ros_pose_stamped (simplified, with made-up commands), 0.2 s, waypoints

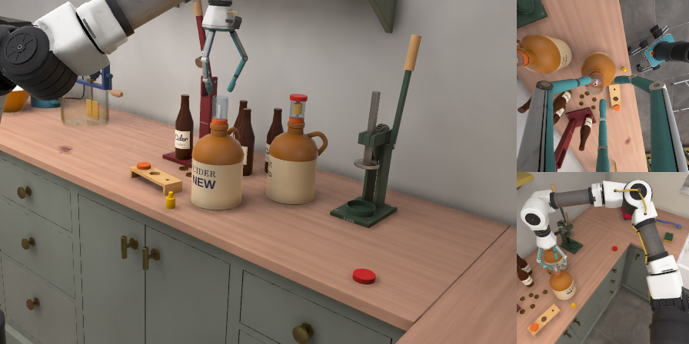R 530 -353 326, 0 0 -100, -37 93 0, 53, tips 0 -33 199, 29 16 200, -29 17 200. Camera -819 -858 598, 91 26 -33, 29 -95 7
pose: {position: {x: 0.5297, y: -0.3527, z: 0.3263}, orientation: {x: -0.189, y: 0.982, z: 0.000, w: 0.002}}
gripper: {position: 0.0533}
thumb: {thumb_x: 0.0000, thumb_y: -0.0329, thumb_z: 0.1995}
index: {index_x: 0.0286, index_y: 0.0164, index_z: 0.1996}
middle: {middle_x: -0.0289, middle_y: 0.0166, middle_z: 0.1997}

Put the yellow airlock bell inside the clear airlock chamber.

pose: {position: {x: 0.4843, y: -0.3317, z: 0.2950}, orientation: {x: -0.090, y: 0.996, z: 0.000, w: 0.002}}
gripper: {position: 0.0535}
thumb: {thumb_x: 0.0000, thumb_y: -0.0331, thumb_z: 0.1988}
index: {index_x: 0.0289, index_y: 0.0165, index_z: 0.1996}
middle: {middle_x: -0.0289, middle_y: 0.0165, middle_z: 0.1998}
